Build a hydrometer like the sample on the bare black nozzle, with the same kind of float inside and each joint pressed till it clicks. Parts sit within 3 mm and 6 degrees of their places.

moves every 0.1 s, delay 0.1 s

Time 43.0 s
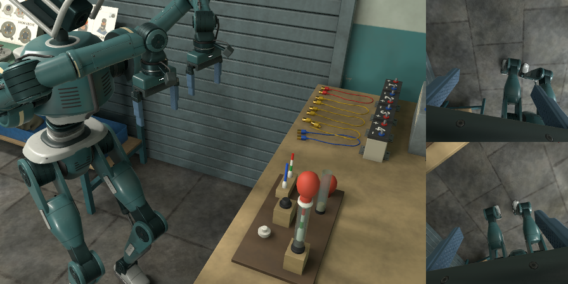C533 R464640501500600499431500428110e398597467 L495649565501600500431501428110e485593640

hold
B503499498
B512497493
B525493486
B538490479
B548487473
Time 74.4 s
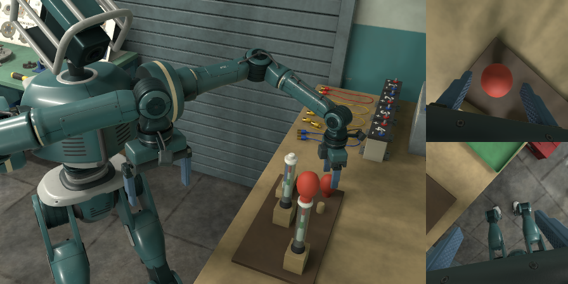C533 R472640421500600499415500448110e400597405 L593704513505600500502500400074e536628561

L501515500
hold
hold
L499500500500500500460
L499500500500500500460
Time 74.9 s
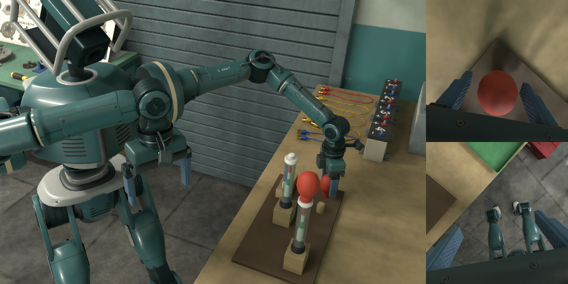C533 R472640421500600499415500448110e400597405 L593711513506600500503500400074e537627558

L500500500500500500460
L500500500500500500460
L500500500500500500460
L500500500500500500490
L500499500500500500490
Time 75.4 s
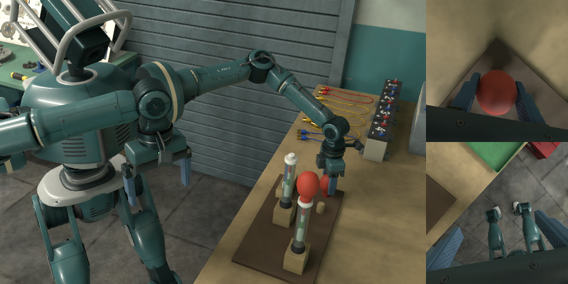C533 R472640421500600499415500448110e400597405 L593711513506600500503500400051e537628558

L500491500500500500490
L500479499e497500506
L500466498500501500500e496484504
L499457498e496475502
L496451497e494473503
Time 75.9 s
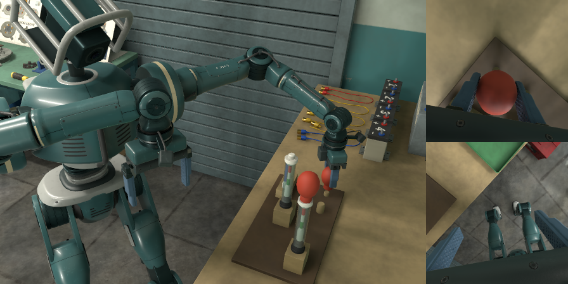C533 R472640421500600499415500448110e400597405 L593701513506600500502500400051e536626560

L492448495
L489447492
L485447488
L480450485
L476453482e490473499
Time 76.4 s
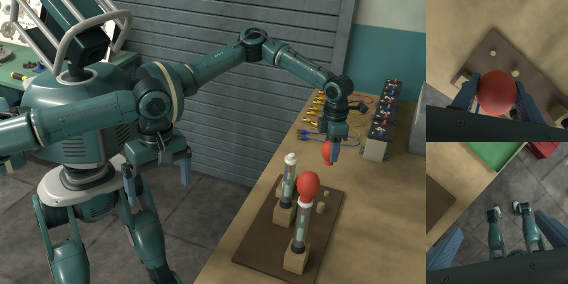C533 R472640421500600499415500448110e400597405 L586672508506600500502500400051e531609562

L472457479e490474497
L469460476e491476496
L466465474e491478495
L464469472
L462475471
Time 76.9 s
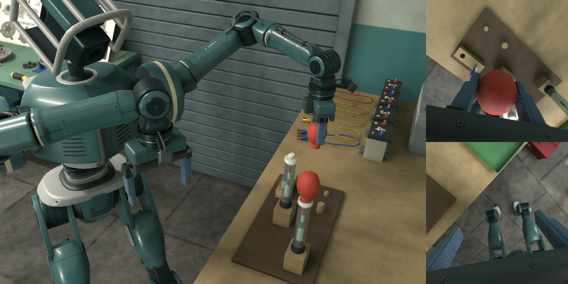C533 R472640421500600499415500448110e400597405 L569652497506600500502500400051e526596560

L462480472
L468488477
L478496483
L488502491
L495503496
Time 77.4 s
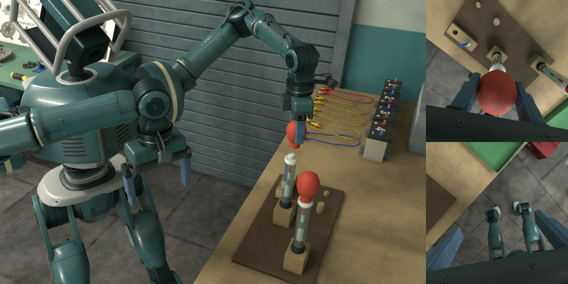C533 R472640421500600499415500448110e400597405 L555646487506600501502500400051e523590556

hold
hold
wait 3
L501501501
hold
L500500500
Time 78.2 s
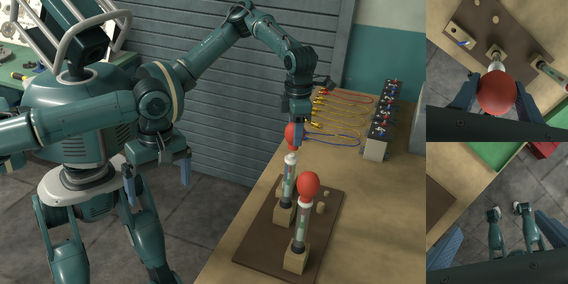C533 R472640421500600499415500448110e400597405 L555647487506600500502500400051e524590556

hold
hold
L500506500501500501500
L500512500502500502500
L500514500
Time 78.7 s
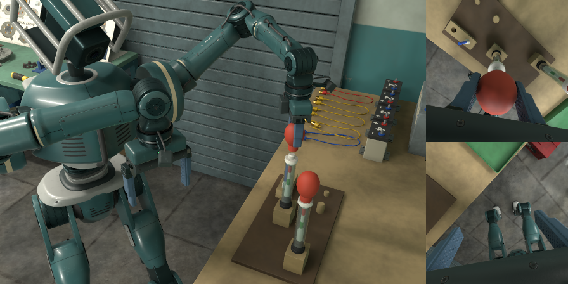C533 R472640421500600499415500448110e400597405 L554650487504600502502502400051e524591555

L500511500501500500500
L499511501
L499512500
L500513500
L500512500501500501500
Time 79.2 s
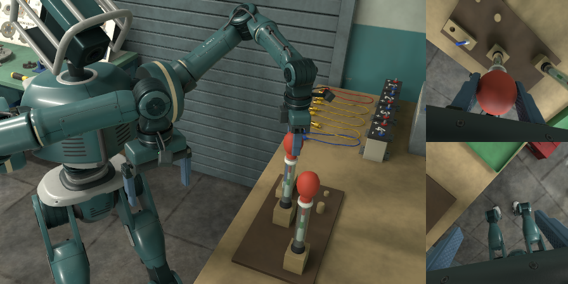C533 R472640421500600499415500448110e400597405 L554655486505600502502502400051e525592555

L500512501
L500512501
L500508501500500502500
L500503501
L500498501
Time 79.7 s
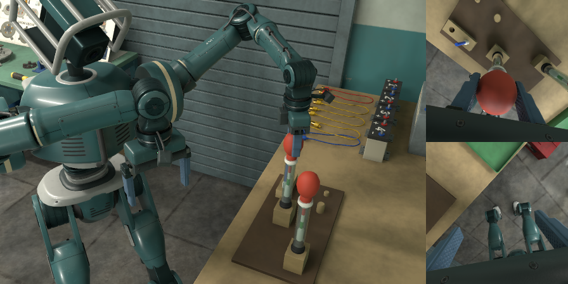C533 R472640421500600499415500448110e400597405 L554655486505600503502503400051e526592554

L499495501500500501500e497496500
L499494501
hold
L500498500
hold
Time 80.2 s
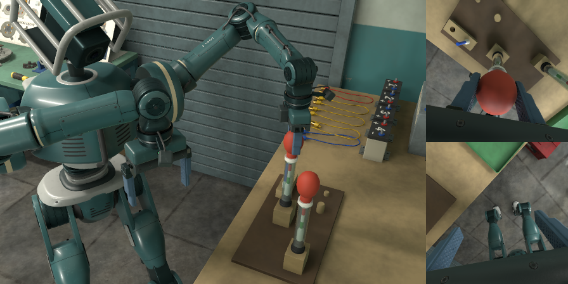C533 R472640421500600499415500448110e400597405 L554654487505600502502502400051e525591555

hold
hold
L499504500
L499507500
hold
L500501500500500500518
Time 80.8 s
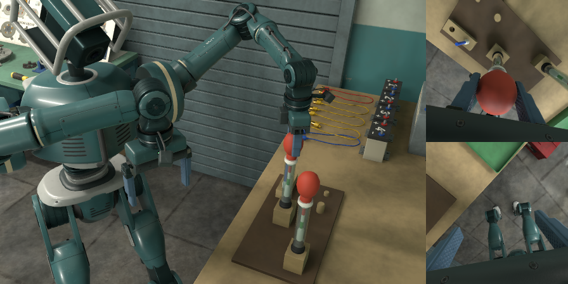C533 R472640421500600499415500448110e400597405 L554655486505600503502502400051e525591555

hold
hold
hold
hold
hold
L500488500
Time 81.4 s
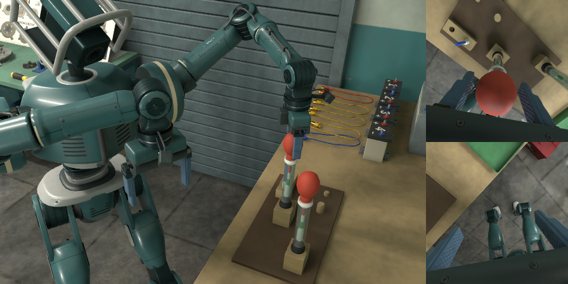C533 R472640421500600499415500448110e400597405 L554655486505600503502502400069e525592555

L500475500
L498463501
L494459503
L479464509
L464474515
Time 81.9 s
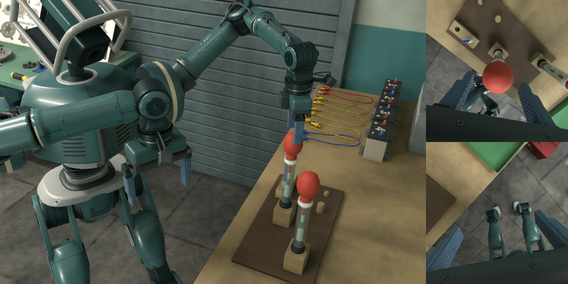C533 R472640421500600499415500448110e400597405 L553640487505600502502502400069e520587557

L454487520
L453497520e480503528
L461503516e484504522
L472504512e489503515
L486503506
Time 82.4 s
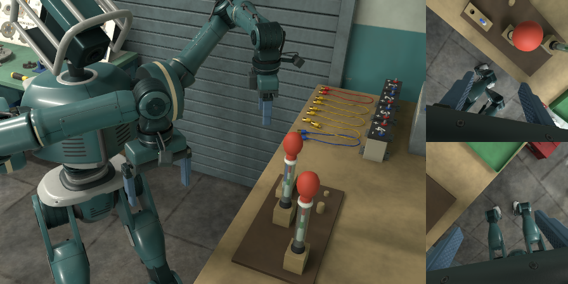C533 R472640421500600500415500448110e400598405 L533636496505600502502502400069e513588568

L495502502500501501500
hold
hold
hold
hold
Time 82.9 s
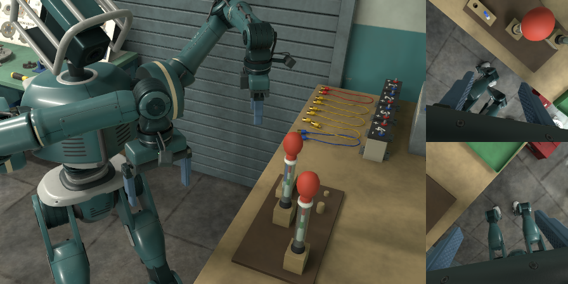C533 R472640421500600499415500448110e400597405 L529637498504600502502502400069e512589570

hold
hold
hold
hold
hold
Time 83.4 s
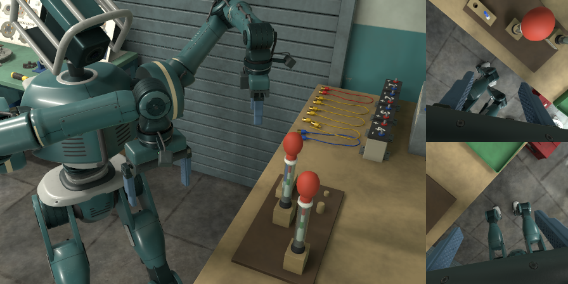C533 R472640421500600499415500448110e400597405 L529637498504600502502502400069e512589570

hold
hold
hold
hold
hold
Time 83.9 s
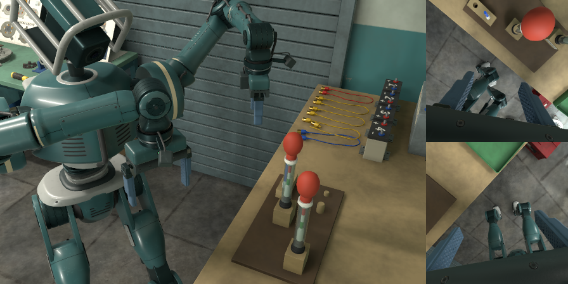C533 R472640421500600499415500448110e400597405 L529637498504600502502502400069e512589570

done
